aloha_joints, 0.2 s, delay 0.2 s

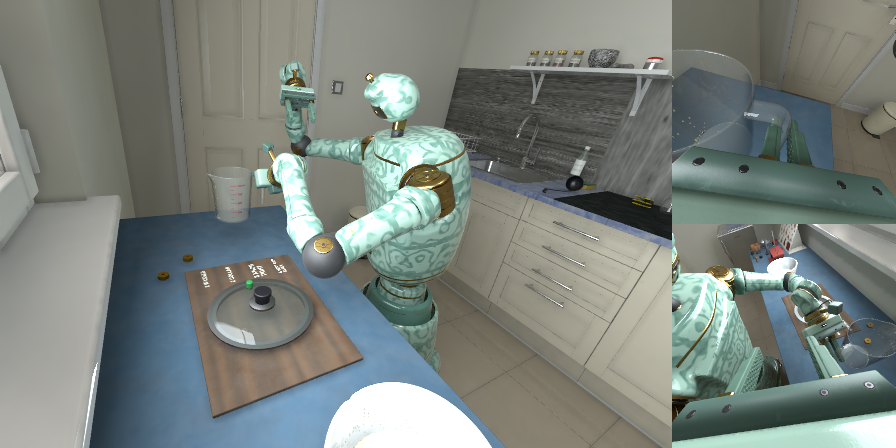R joints 92 34 -17 109 -102 127 -56, 414 -134 407, -13 81 -57, 99 16 1, 62. L joints 81 25 -61 116 -141 67 -2, 534 -72 196, 37 -78 -50, -91 -41 -4, 10. Torso joints 184. Base. Camera 508 903 526, -21 -88 -42, -98 18 12
[1.408, 0.430, -1.069, 2.021, -2.464, 1.175, -0.032, 0.09, 1.608, 0.590, -0.303, 1.897, -1.785, 2.213, -0.973, 0.56, 0.184, 0.000, 0.000, 0.000]

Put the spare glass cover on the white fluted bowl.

[1.312, 0.344, -1.137, 1.894, -2.588, 1.072, -0.023, 0.00, 1.608, 0.590, -0.303, 1.897, -1.785, 2.213, -0.973, 0.56, 0.184, 0.000, 0.000, 0.000]
